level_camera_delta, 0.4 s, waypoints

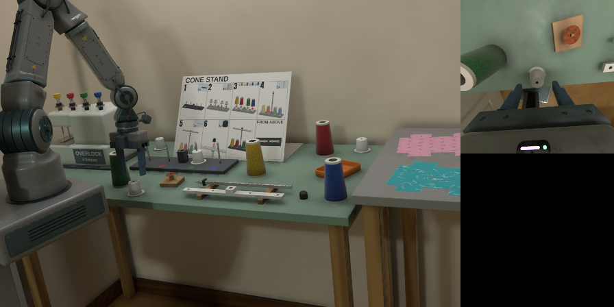R -365 521 1584, -5 99 -12, 89 -1 -45, 62. Base. Camera 595, -4 30 95, 99 13 0

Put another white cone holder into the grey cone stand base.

R498550497499500500500
